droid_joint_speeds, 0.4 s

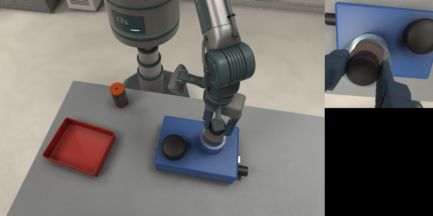R joints -41 55 71 1 53 -137, 548 445 198, -1 0 -100, -4 -100 0, 43. Torso joints 299. Base. Camera 877 441 790, -48 -20 -85, -35 94 -3

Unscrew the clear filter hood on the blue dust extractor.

[0.01, 0.01, -0.02, 0.00, 0.00, -0.26, 0.41, 0.000, 0.000, 0.000, 0.000]
